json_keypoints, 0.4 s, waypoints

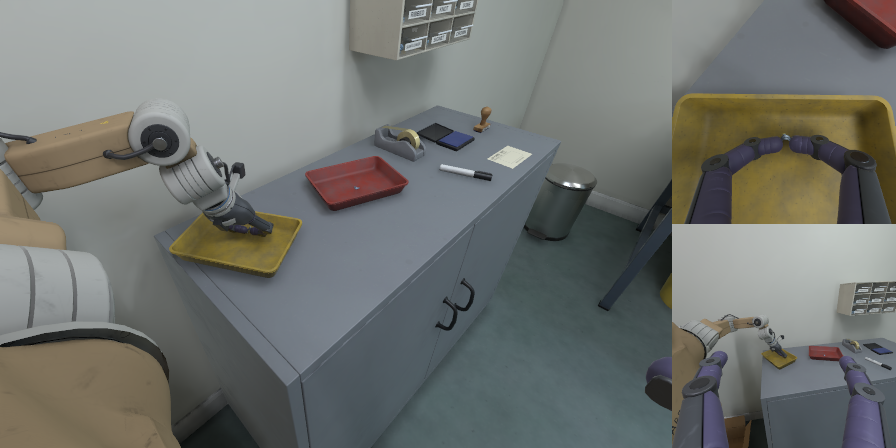R 278 4 353, 15 99 -7, 98 -15 -8, 126, tips 0 -74 146, 0 74 147. L 342 570 14, 42 27 -87, 55 -84 0, 6, tips 0 13 130, 0 -9 131. Camera 90 62 467, 55 55 -63, 71 -71 0
{"right": {"points": [260.2, -114.1, 361.8, 206.0, 15.5, 358.9, 349.9, -6.9, 347.1], "thumb": [0.0, -74.4, 146.1], "index": [0.0, 73.6, 146.7]}, "left": {"points": [291.8, 537.1, 118.2, 349.3, 559.1, 14.4, 335.1, 580.7, 14.3], "thumb": [0.0, 13.4, 129.9], "index": [0.0, -9.0, 130.6]}}

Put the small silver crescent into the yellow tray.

{"right": {"points": [259.6, -113.8, 361.8, 205.4, 15.8, 359.0, 349.3, -6.6, 347.2]}, "left": {"points": [291.7, 536.6, 110.2, 347.6, 560.9, 6.4, 336.7, 577.7, 6.3], "thumb": [0.0, 10.9, 128.6], "index": [0.0, -4.6, 127.5]}}
